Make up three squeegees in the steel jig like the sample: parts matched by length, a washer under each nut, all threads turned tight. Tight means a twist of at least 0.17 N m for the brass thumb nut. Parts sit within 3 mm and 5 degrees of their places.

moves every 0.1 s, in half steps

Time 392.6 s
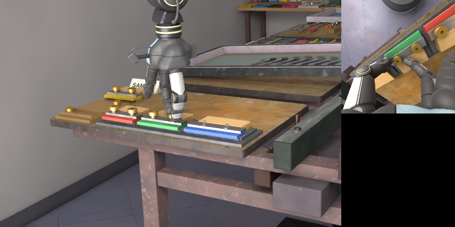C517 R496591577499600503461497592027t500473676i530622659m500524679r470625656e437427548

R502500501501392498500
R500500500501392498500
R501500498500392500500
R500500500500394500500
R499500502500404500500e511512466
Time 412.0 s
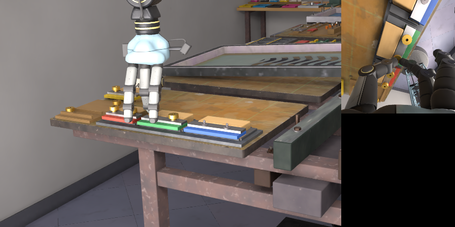C517 R483590585499600498476498403002t500487672i530601673m500513676r470601673e414430604

Rt500484503i500526483m500514502r500520488
Rt500481504m500516503r500516489
R500508500t500481505r500507494
Rt500492502i500504496m500504501
Rt500499500i500502498r500505496
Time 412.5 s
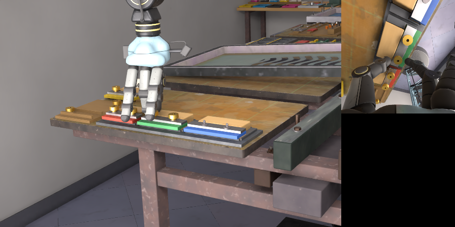C517 R483591585499600498475498403036t500468676i530623658m500528678r470618663e415431604

Rm500499500
hold
R500494500r500505496
R500484500t500501500
R498474505500492500500
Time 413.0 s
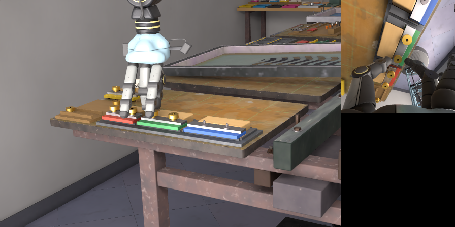C517 R483589585499600498476498403034t500470676i530624657m500527678r470624658e414430604

R488466521500466500500
R479466537498438499500
R474478547498412499500
R471490553500398500500
R472498551502392501500
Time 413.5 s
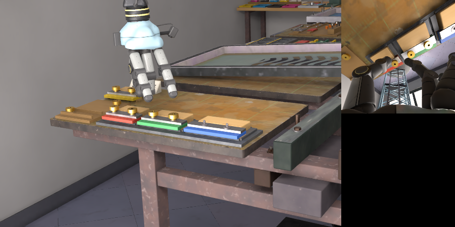C517 R478583596501600498546497411033t500470676i530624657m500527678r470625657e406423596

R473498549502392501500
R475500546500392500500
R476500544500392500500
R475500541500390500500
R477498540502390501500e506494477
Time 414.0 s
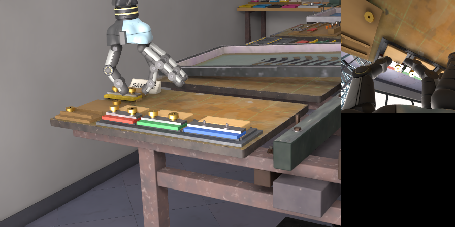C517 R471583608503600499600497493033t500470676i530624657m500527678r470625657e406419588

R478500538501392503500
R479502541502392501500
R477502540502392501500
R477502540502392501500
R478504543500392500500
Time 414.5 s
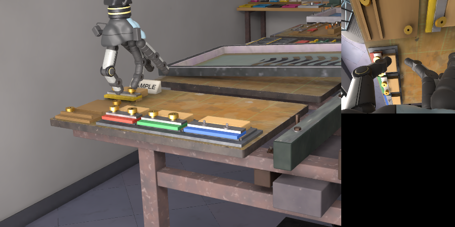C517 R465583620502600502558498581033t500470676i530624657m500527678r470625657e409419583

R478508543500392500500
R476514544502392501500
R475520546502392501500
R473526549502392501500
R474530547502404501500
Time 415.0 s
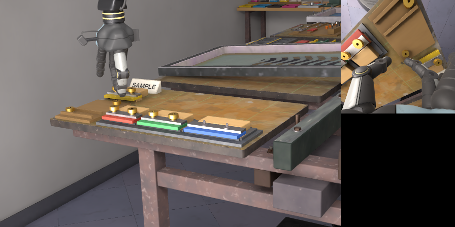C517 R458588632499600502462498592033t500470676i530625657m500527678r470625657e418422582

R480528539502428501500e529520518
R486520526502456501500e517514516
R492508514500480500500e507506508
hold
R501500498
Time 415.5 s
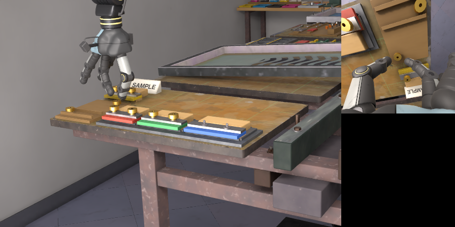C517 R456592637498600502437498578033t500471676i530624657m500527678r470625657e422425585

hold
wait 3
R500502500
R499506497
R499510497
R499512497
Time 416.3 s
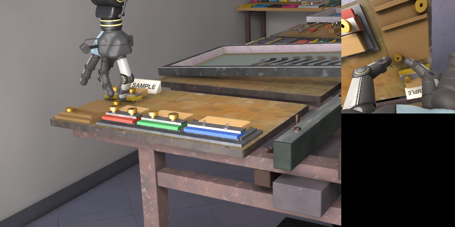C517 R456593637498600502438497578033t500471676i530624657m500527678r470625657e423426586

R500512500
R500510500
R500510500
R500510500
R500512500
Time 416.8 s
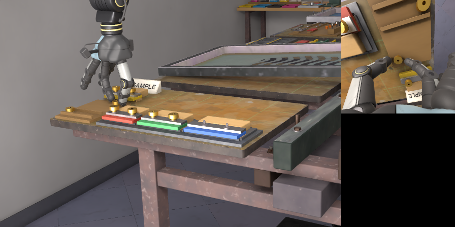C517 R456596637498600502438497578033t500471676i530624657m500527678r470625657e425427587

R500512500
R500510500
hold
R501498498
hold
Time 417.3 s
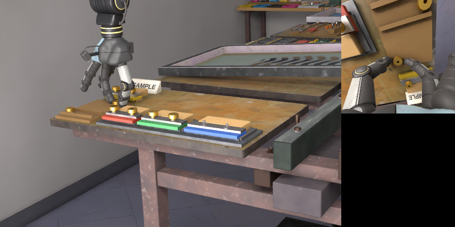C517 R456597637498600502437497578033t500471676i530624657m500527678r470625657e425428588

R500500500
hold
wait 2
Rt500503500m500497500
Rt500505500m500495500
Rt500505500
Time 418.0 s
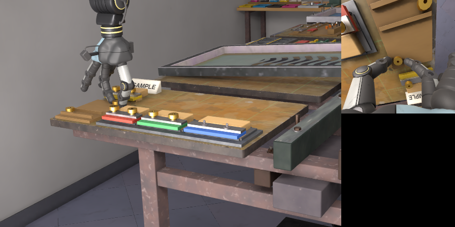C517 R456597637498600502437497578029t500473676i530624657m500525678r470625657e425428588

Rt500505500m500495500
Rt500502500m500495500
Rt500501500m500499500
Rt500503499i500497503m500496499r500497502
Ri500495505r500494505
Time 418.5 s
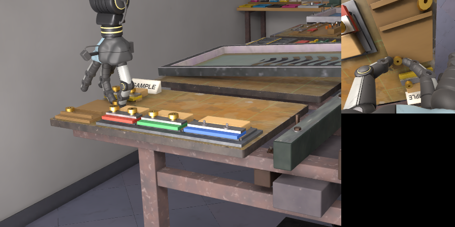C517 R456597637498600502437497578022t500475676i530624657m500521678r470624658e425428588

Rt500505499i500493506m500495499r500493506
Ri500492506r500492506
Rr500492506
Ri500494505r500494504
Ri500493505r500494504
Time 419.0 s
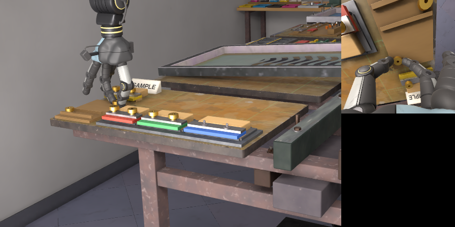C517 R456597637498600502437497578020t500477676i530615665m500520678r470613666e425428588

R500496500i500495503m500495498
R501486498i500500499
R504474495501498498500i500499500r500498501
R506464492501494498500
R510460487500490500500
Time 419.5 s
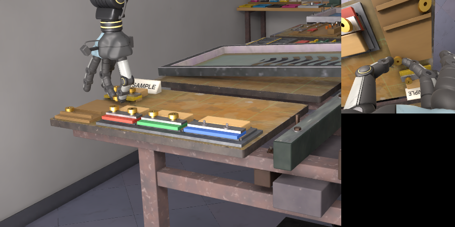C517 R457593636499600502436498577020t500477676i530609668m500520678r470608669e423425585

R519462478500488500500
R528470467500486500500
R537478453500482500500
R546488444499476502500
R553496436500472500500
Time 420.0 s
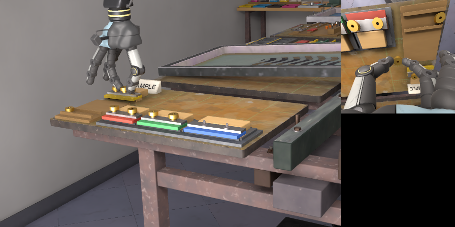C517 R465585626498600502424498565020t500477676i530609669m500520678r470608669e423422573

R556500431500468500500
R557500429500464500500
R556500431500464500500
R555500433500464500500
R552500434498462499500
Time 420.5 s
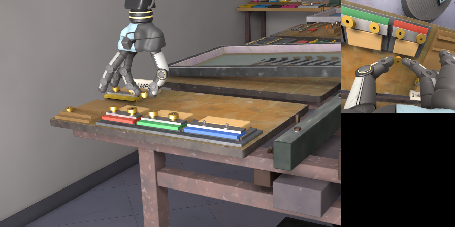C517 R479585607497600502407497538020t500477676i530609669m500520678r470608669e431424559

R552500434499462497500
R553500436501464498500e519508458
R554500435500464500500
R554500435500464500500
R556500431500464500500
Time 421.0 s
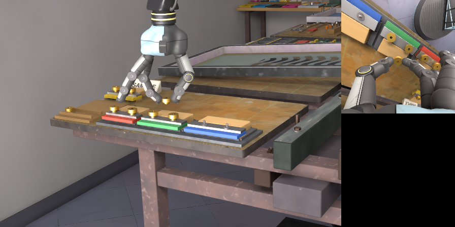C517 R493586590497600501400497503020t500477676i530609669m500520678r470608669e437427546

R557498429499466497500
R556500431499468497500
R553500436501472498500
R546502442500476500500e521522446
R539504449498482499500e520524441
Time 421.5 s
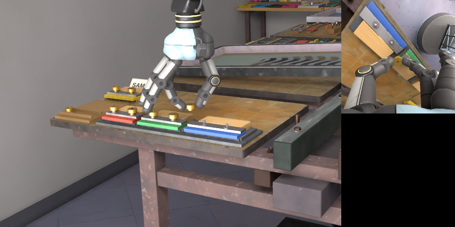C517 R508586572497600500403497475020t500477676i530609669m500520678r470608669e442431532

R531506461498488499500e520526443
R525508470500490500500e517524453
R518510480e514520465
R509508489501496498500e508512477
R502506495
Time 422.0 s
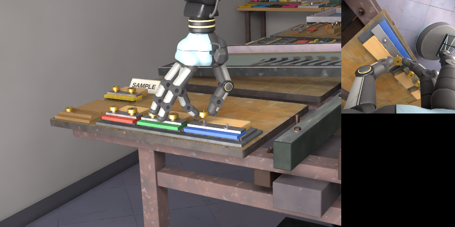C517 R514588564497600499406497467020t500477676i530609669m500520678r470608669e447437520

hold
hold
hold
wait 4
R502502501497500501500
R502504501
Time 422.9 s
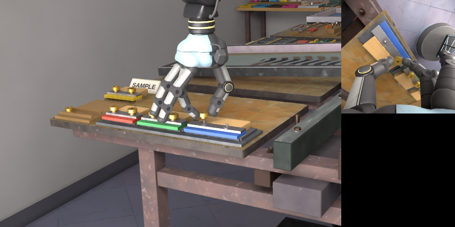C517 R514588564498600499406497467020t500477676i530609669m500520678r470608669e447438520

R502504501
R500506500
R500508500
R500512500
R500512500
